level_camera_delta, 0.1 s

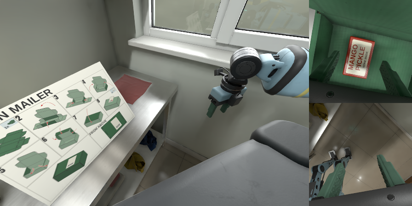R 254 370 320, -1 100 -1, 93 1 37, 60. L -687 423 -289, -26 95 16, 53 0 85, 75. Base. Head -22 45. Camera 1393, 0 71 71, 100 0 0

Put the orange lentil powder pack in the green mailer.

R500500500 L513461516500505500504 B500500500
